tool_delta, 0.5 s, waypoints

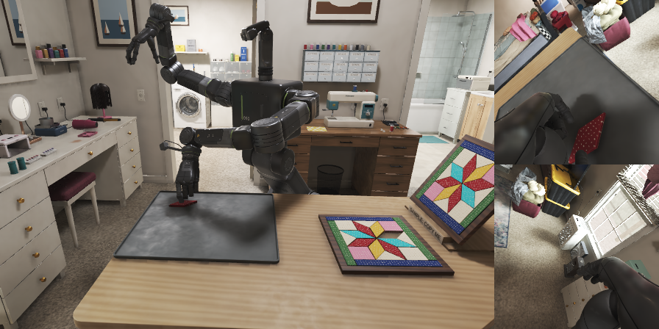R -437 41 1368, 0 100 0, -67 0 -74, 96, tips 15 -12 123, 21 106 124, 4 106 125, -13 107 122, -28 104 102. L -214 489 952, 0 100 0, 4 0 100, 27, tips 16 -18 107, 16 -76 108, 6 -44 74, -10 -40 66, -21 -39 60. Base. Camera 514, 0 35 94, 100 -1 0

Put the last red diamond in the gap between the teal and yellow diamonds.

R500500500 L507501520499501500501t500500500i500499500m500500500r500500500l500500500 B500500500
